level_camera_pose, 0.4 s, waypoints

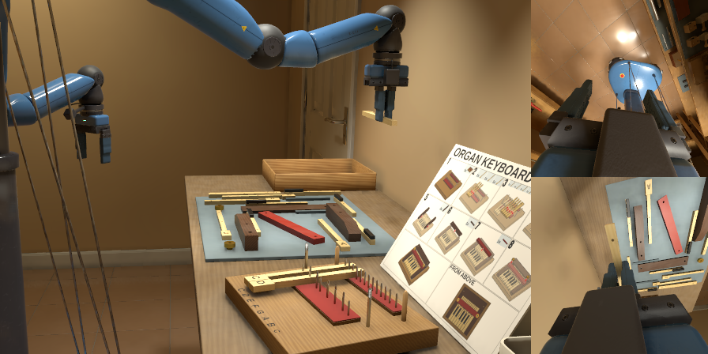R 291 155 1427, 0 100 -1, -99 0 -16, 11. L -491 315 1670, 0 100 0, 82 0 -58, 94. Base. Camera 1300, 0 21 98, 100 -2 0
R573539607500600499401500484011 L377579668500600500582500442094 B500500500

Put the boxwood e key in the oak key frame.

R565549579500600499414500449000
